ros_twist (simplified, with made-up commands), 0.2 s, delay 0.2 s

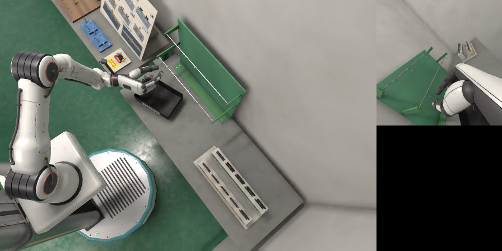R 672 204 164, 99 -1 -15, 0 -100 1, 4, tips 21 48 176, 22 84 178, 9 62 105, -14 57 93, -30 55 84. Base. Camera 434 -340 1186, 18 22 -96, 79 -61 0

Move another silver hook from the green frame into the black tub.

twist: {linear: {x: 0.059, y: -0.008, z: 0.003}, angular: {x: 0.00, y: 0.00, z: 0.00}}
gripper: {position: 0.004}
thumb: {thumb_x: 0.000, thumb_y: 0.000, thumb_z: 0.000}
index: {index_x: 0.000, index_y: 0.000, index_z: 0.000}
middle: {middle_x: 0.000, middle_y: 0.000, middle_z: 0.000}
ring: {ring_x: 0.000, ring_y: 0.000, ring_z: 0.000}
little: {little_x: 0.000, little_y: 0.000, little_z: 0.000}
cmd_vel: {linear: {x: 0.000, y: 0.000}, angular: {z: 0.00}}
